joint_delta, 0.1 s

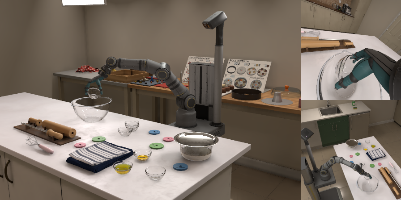R joints 18 33 -44 60 45 58 -1, 521 -353 180, 29 22 -93, 61 -79 0, 77, tips 16 -10 103, 20 83 106, 3 77 106. Torso joints 467. Base. Camera 1813 1171 614, -74 -62 -24, -64 77 -2

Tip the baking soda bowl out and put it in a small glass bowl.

R518455532612586423482485t500516503i500494501m500495500
